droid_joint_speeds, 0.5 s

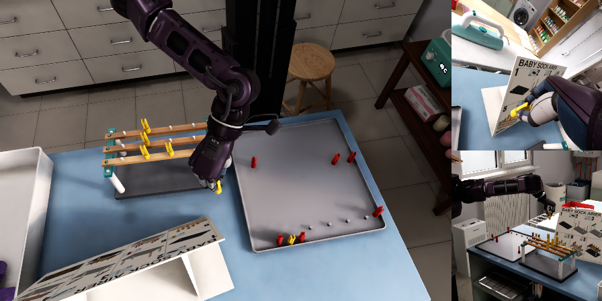R joints 111 69 -126 100 53 -74 98, 500 -436 246, 3 -4 -100, 53 -85 4, 0, tips 13 29 104, 14 46 105, 5 38 54, -9 35 48, -18 35 44. Torso joints 815. Base. Camera 768 -520 809, -50 20 -84, 42 91 -3

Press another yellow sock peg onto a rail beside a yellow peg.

[0.31, 1.06, 0.33, 0.53, 0.06, 0.05, -1.38, 1.00, 0.000, 0.000, 0.000, 0.000, 0.000, 0.000, 0.000, 0.000, 0.000, 0.000, 0.000, 0.000, 0.000, 0.000, 0.000, 0.000, 0.000, 0.000, 0.000]
